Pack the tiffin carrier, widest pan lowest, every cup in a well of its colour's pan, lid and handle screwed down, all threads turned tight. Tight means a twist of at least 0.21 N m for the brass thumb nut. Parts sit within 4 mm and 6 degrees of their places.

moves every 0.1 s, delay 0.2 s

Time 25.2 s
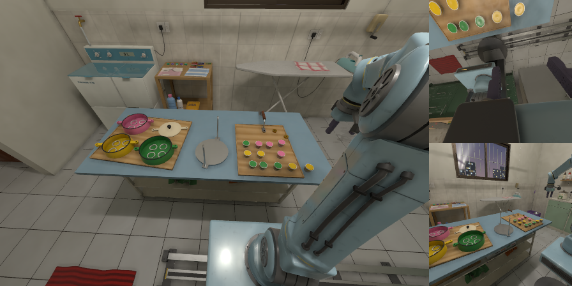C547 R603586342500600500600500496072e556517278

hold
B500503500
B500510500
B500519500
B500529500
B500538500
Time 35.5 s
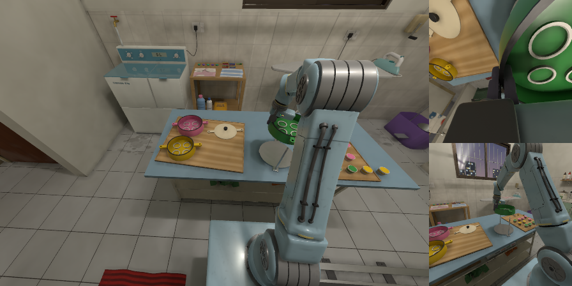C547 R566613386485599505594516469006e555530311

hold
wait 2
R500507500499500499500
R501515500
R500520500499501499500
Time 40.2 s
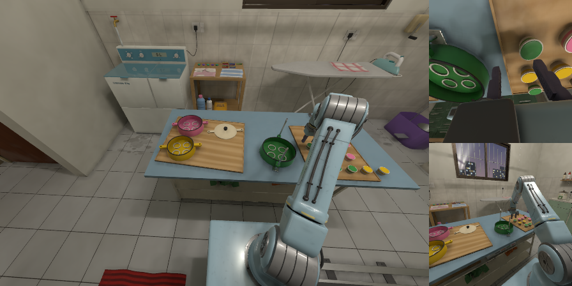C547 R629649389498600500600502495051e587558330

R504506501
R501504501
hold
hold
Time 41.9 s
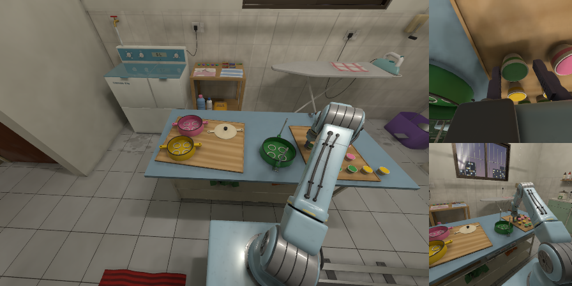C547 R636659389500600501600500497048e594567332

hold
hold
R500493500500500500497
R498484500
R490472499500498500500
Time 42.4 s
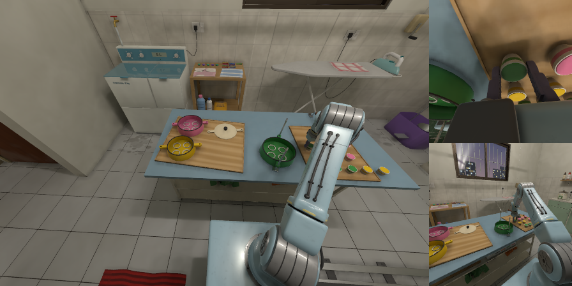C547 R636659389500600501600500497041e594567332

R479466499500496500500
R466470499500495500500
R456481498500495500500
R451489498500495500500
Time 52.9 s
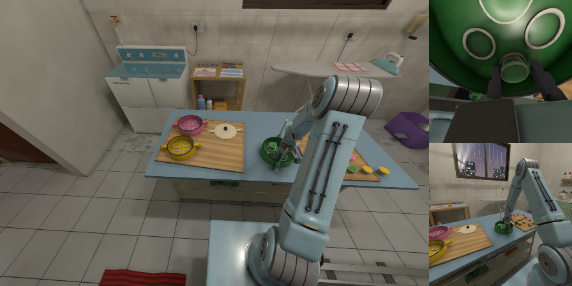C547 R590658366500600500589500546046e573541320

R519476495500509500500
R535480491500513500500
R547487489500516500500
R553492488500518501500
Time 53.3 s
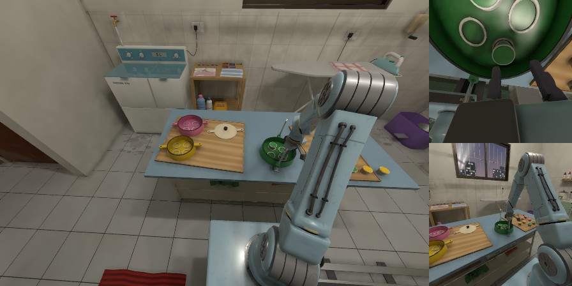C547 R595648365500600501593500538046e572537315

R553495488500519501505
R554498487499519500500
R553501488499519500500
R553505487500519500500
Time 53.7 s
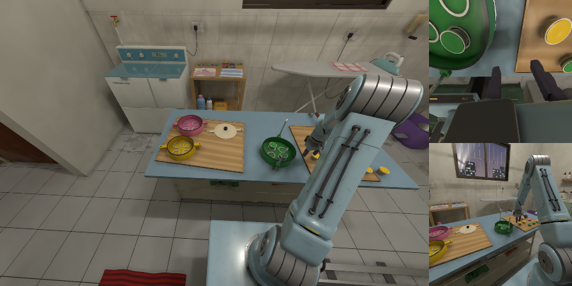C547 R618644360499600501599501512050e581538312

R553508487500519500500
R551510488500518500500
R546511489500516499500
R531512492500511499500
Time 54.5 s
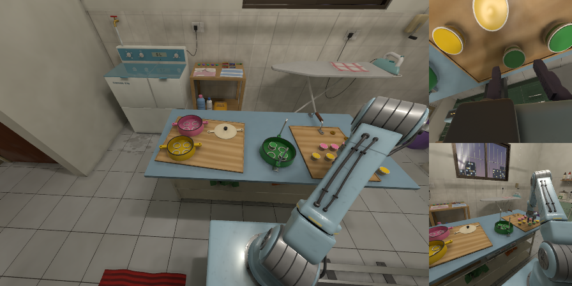C547 R653652352499600500595501468051e601551314

R500501500
hold
hold
R500507500
R501514500
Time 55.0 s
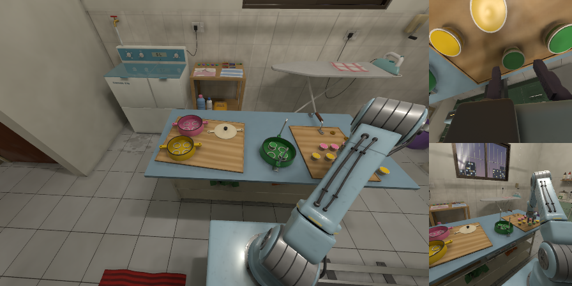C547 R653652352500600500595500468051e601552314

R502516499
R502513499
R501509499
R500505500
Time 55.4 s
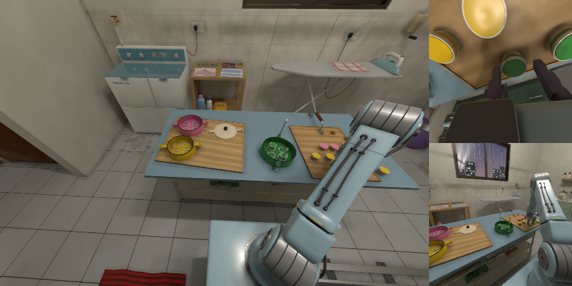C547 R654658352500600500595500468051e603554315

R500501500
hold
R500500500500500500487
hold
hold
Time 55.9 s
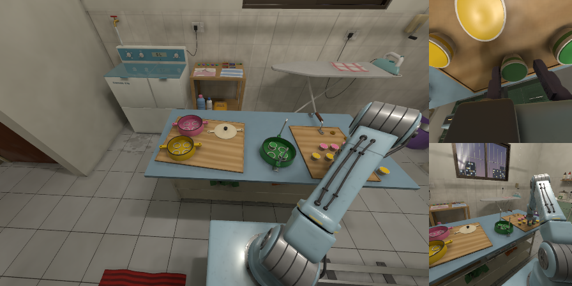C547 R654660352500600500595500468051e604555316

hold
hold
R500500500500500500497
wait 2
R500493500
R498485502500501500500
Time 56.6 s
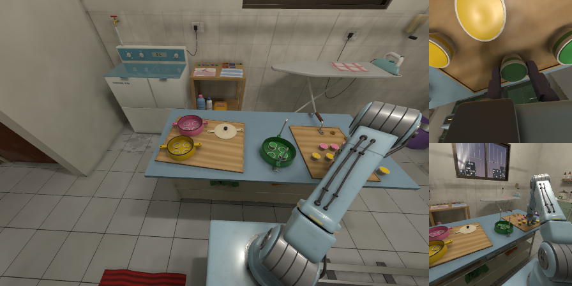C547 R654660352500600500595500468040e604555316

R487480509500505500500
R473479517500509500500
R463481523500511500500
R459484525500512500500
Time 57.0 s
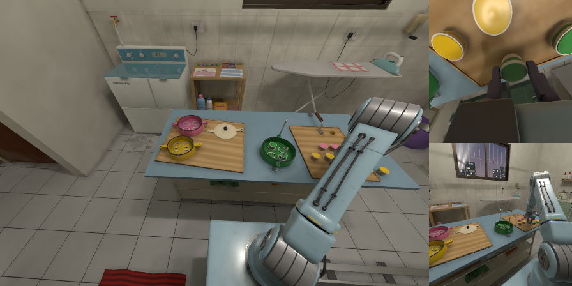C547 R650653354499600500593501464040e600552315

R459488526500512500500
R457489526500512500500
R457490526500513500500
R457491527500513500500
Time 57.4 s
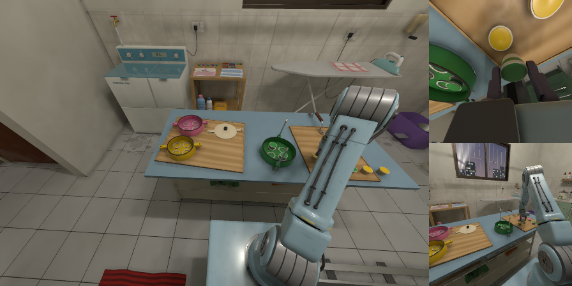C547 R632647365500600500585500448040e587547319

R458493527500512500500
R457496528500513500500
R458501527500513500500
R461507526500513500500e470509517
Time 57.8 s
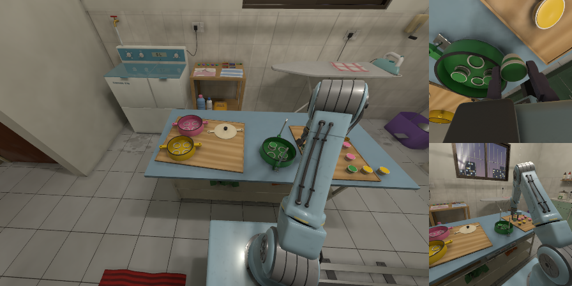C547 R613643377500600500573500432040e573545324

R469518521500512500500
R478527515500511500500
R490525507500507500500
R496517502
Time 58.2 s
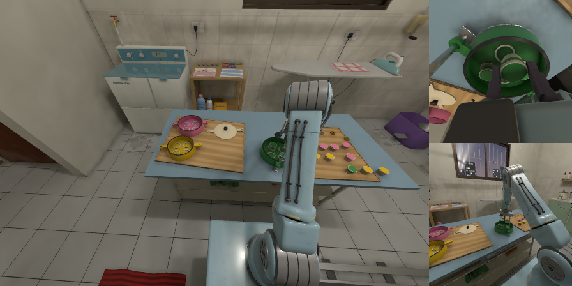C547 R598649386500600500559500419040e561549331

R500509499
R501504499
hold
hold
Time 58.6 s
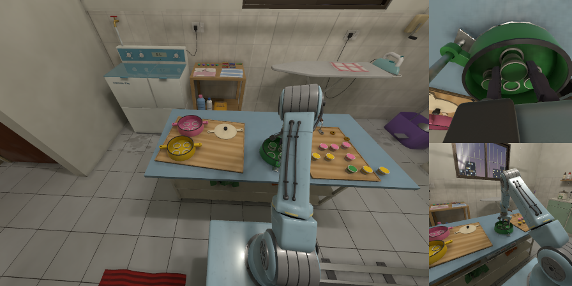C547 R596655387500600500555500417040e559553335

hold
R500503500
R500507500
R500507500
R500505500500501501506
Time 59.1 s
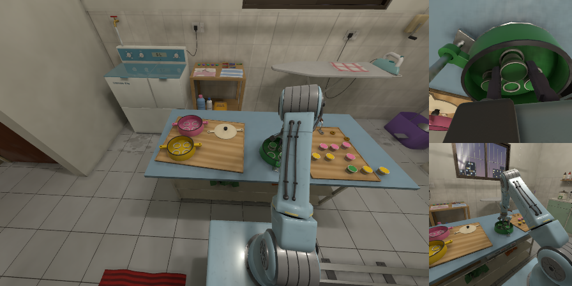C547 R596656387500600500555500417040e560554335

hold
hold
hold
hold
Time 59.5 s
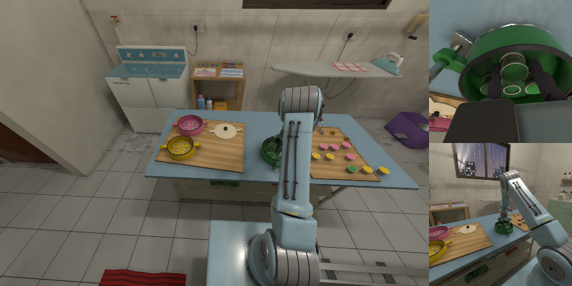C547 R596658387499600500555501416046e560555336

hold
R500492500
R500483500
R503476499
R509474497
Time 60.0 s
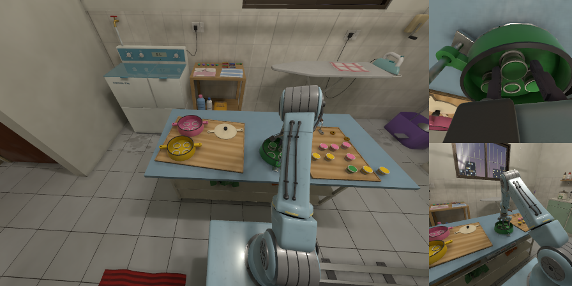C547 R596656387499600500555501416046e560554335

R524481490
R539492484
R548498480499501500500
R549500478499502500505
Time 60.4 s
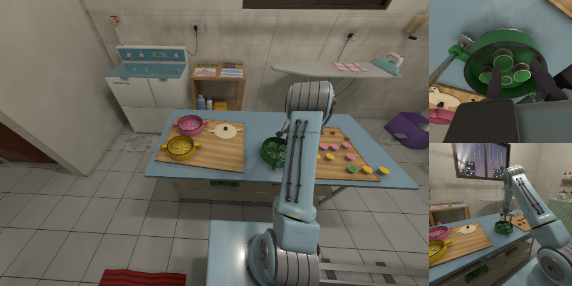C547 R603647385499600500555501416046e562549331

R549501478
R551501478500501499500
R550501479
R550502478500501500500
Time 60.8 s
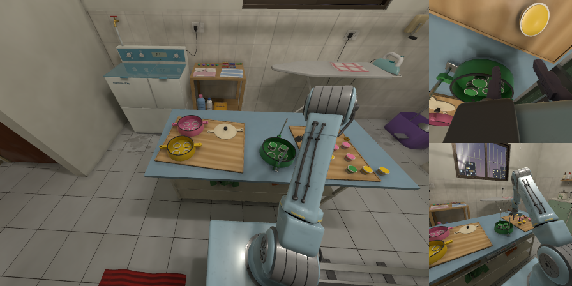C547 R625647376499600499553500415051e575550329

R551503478
R549503479500501500500
R549503479
R549503479
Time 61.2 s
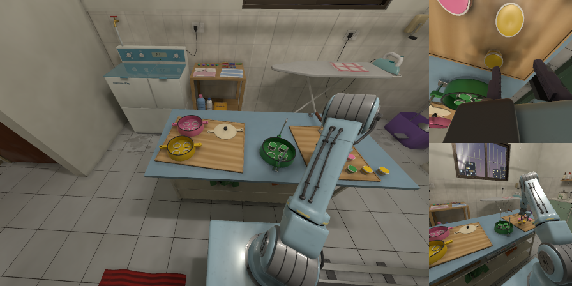C547 R647648367500600500552500415051e589554326

R547504479501501500500
R543506481
R531507486500501499500
R517509493
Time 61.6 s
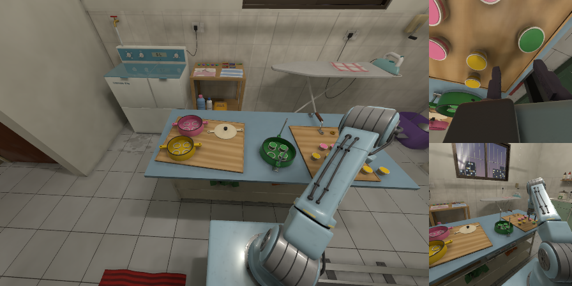C547 R668649358499600500551501414051e603561321

R506507498
R502504499
hold
hold
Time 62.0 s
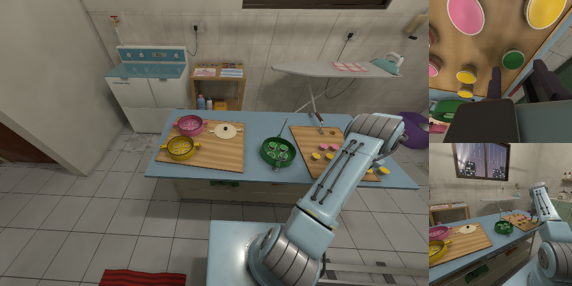C547 R675652355500600500551500414051e610567320

hold
R500507500
R500514500500501501500
R500516499
R500514499
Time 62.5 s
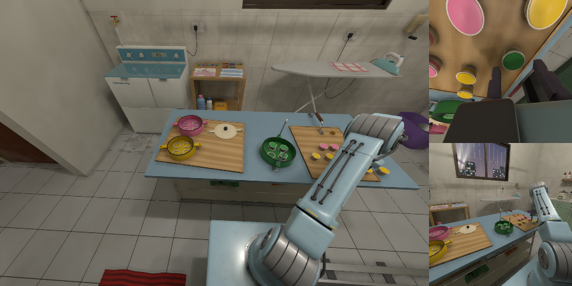C547 R675654355500600500551500414051e610567320

R500509499
R500505500
hold
hold
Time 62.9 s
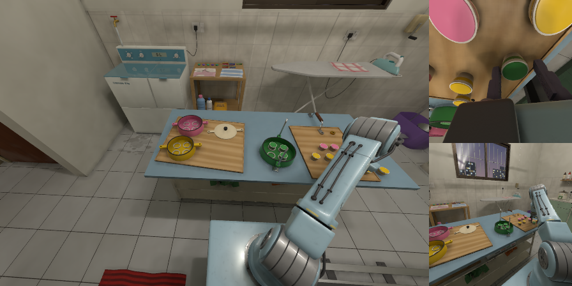C547 R675660354499600500550500413051e612570321

R500500500500500500487
hold
hold
hold
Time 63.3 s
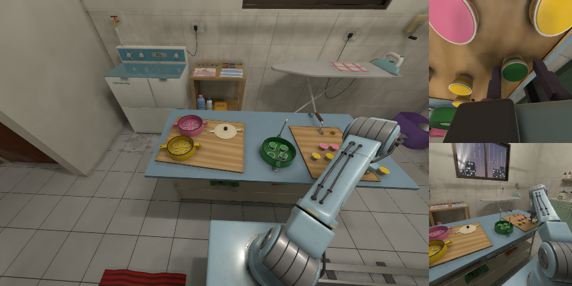C547 R675660354499600500550500413049e612571321

hold
R500500500500500500497
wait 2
R500492500
R497485501
R481483505
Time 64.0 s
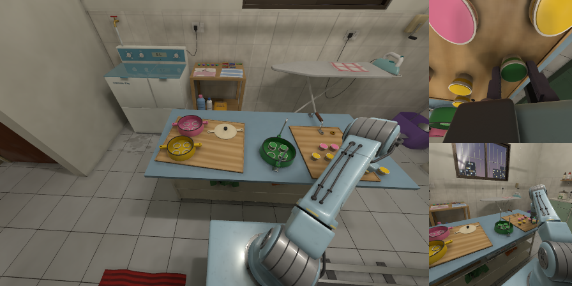C547 R675660354499600500550500413040e612571321

R464485509
R453487512500501499500
R450489512e462473508
R448490513e462477507
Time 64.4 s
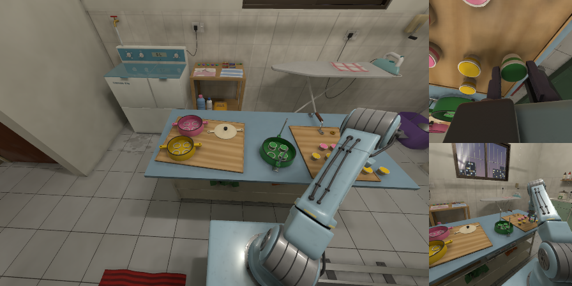C547 R664653357500600500550500413040e605563321

R448490514e463478504
R447490514500501501500e463480503
R448491513
R446491513500501500500
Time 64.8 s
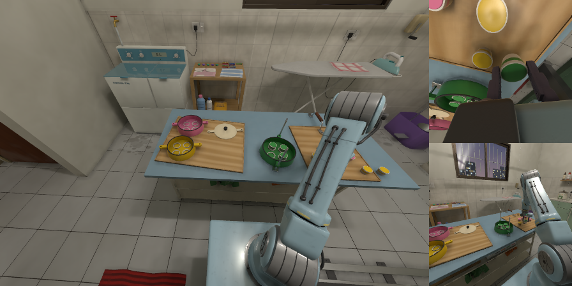C547 R642648362500600500549500413040e589552324

R447491514
R448491514
R448492513
R447492513
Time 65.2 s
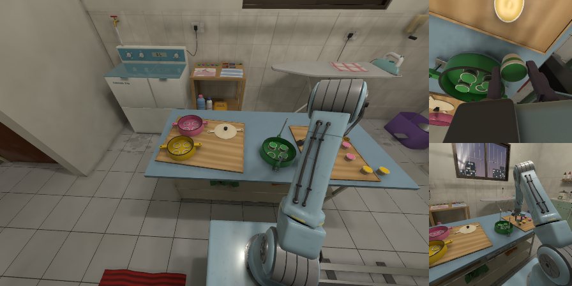C547 R618644368500600501548500412040e573544324

R447494514500501500500
R447499515
R449506514
R457519511
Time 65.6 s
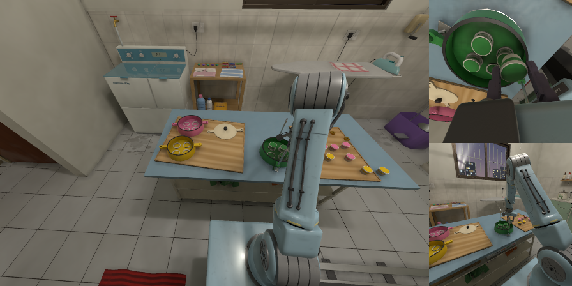C547 R595642374500600501547500412040e558540323

R467530508
R483529505
R494521502
R500511500
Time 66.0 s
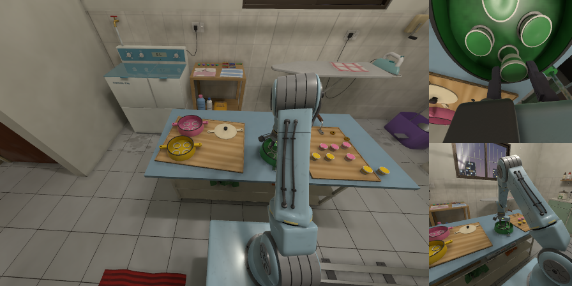C547 R578651378500600500547500412040e548542326

R500505500
R500501500
R500500500500501500500
hold
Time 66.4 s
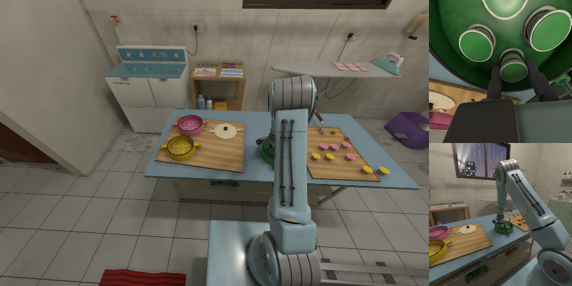C547 R577655378500600500547500412040e548546329

R500500500
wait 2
R500504500
R500507500
R501507500
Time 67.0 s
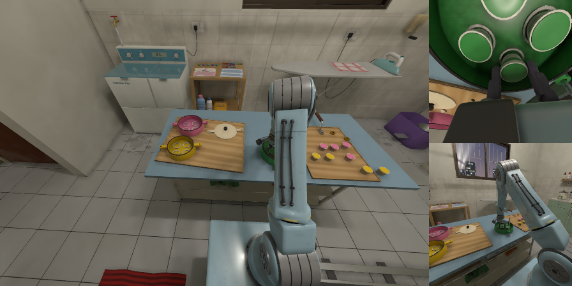C547 R578655378500600500546500411040e548546329

R501504499500499501506
R500502499
R500501500
hold
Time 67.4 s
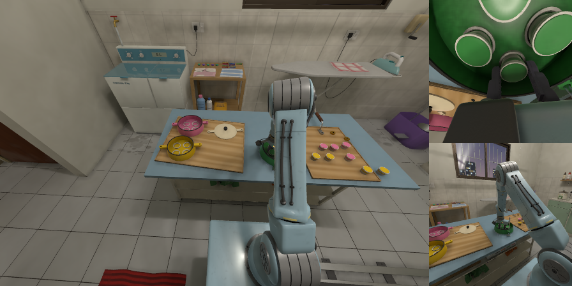C547 R578658378500600500547500412041e549547330

hold
hold
R500492500
R498484501499501500500
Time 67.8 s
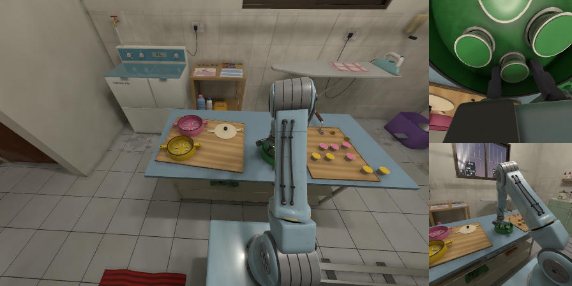C547 R578658378499600500547501412046e549547331

R490476504499503501500
R479474507498504502500
R465480511497506504500
R454490515496508505500
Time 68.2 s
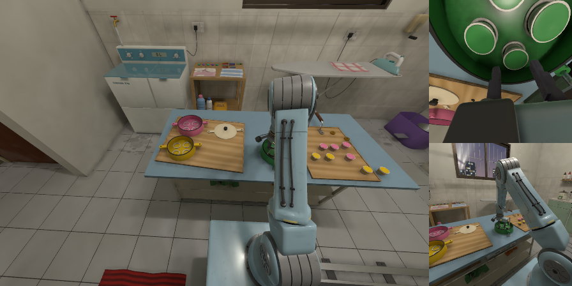C547 R575650379498600499544500410046e547544328

R448497517496509506500
R448499516496509506500
R448501516496509506500
R448501517496509505500
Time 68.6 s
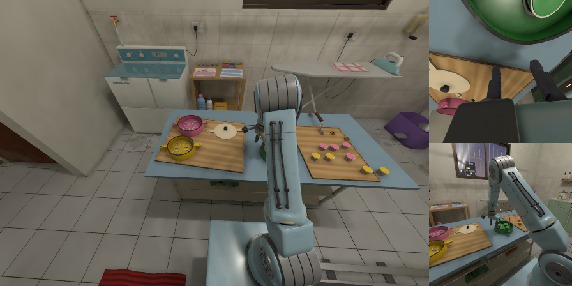C547 R555646385490599494533498406046e538544328

R448501517496509505500
R448500517497509506472
R450500517497509506500
R448500517497509506500
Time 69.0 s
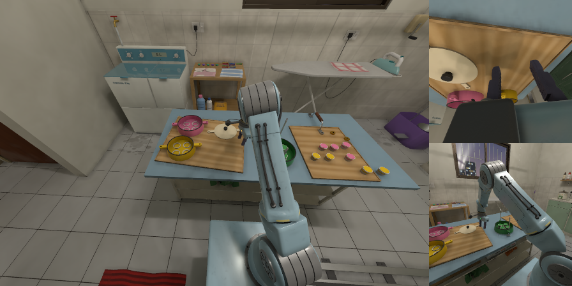C547 R532646392482598489520493402046e529550331

R448501518498508506500
R449501518499507506500e480518507
R448501518499508506500
R449501518499508506500
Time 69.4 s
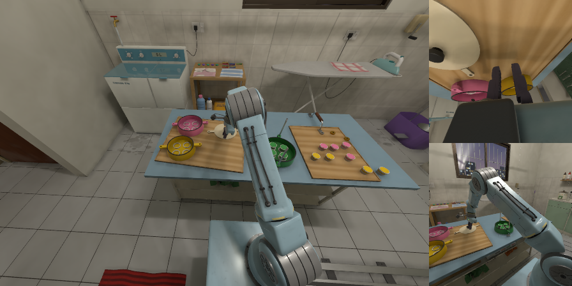C547 R509646399472595489508490401018e521556334

R449500519499508506500
R449500519499508506500
R448501519498508506500
R450501519499508506500
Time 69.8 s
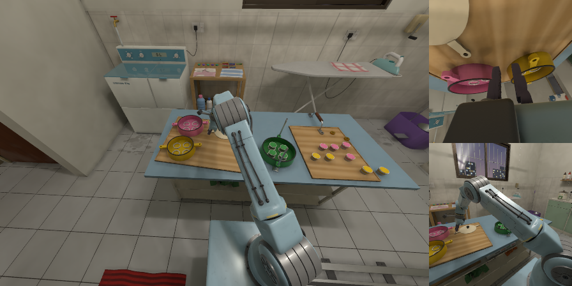C547 R486647407463592490497488401018e513566337

R452503518499507506500
R455503515499507506500
R468506511500505504500
R482506506500502502500
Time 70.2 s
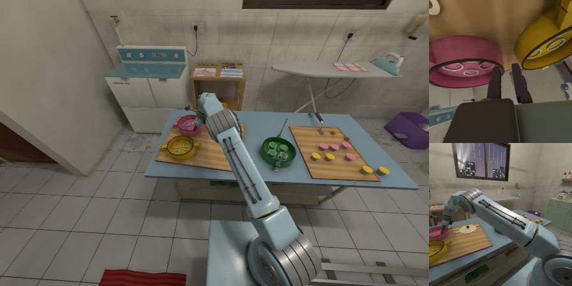C547 R465647414454588492487484402018e507579341

R492504503500501501500
R497504502
R500501500
hold
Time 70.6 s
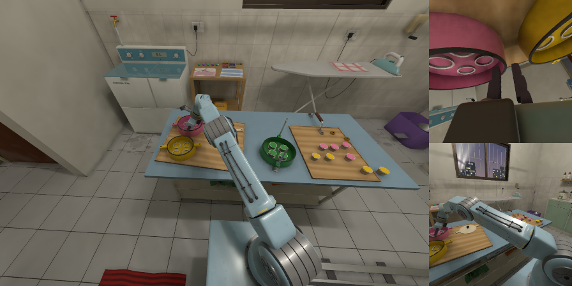C547 R457649416451587493484483403018e505588343

hold
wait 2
R497505499
R493511498501500500500
R490517497
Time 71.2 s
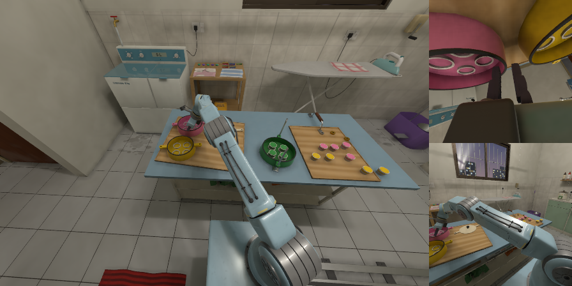C547 R457650416451587493484483403018e505588343

R489519497501500500500
R491516498
R494510498
R497505498
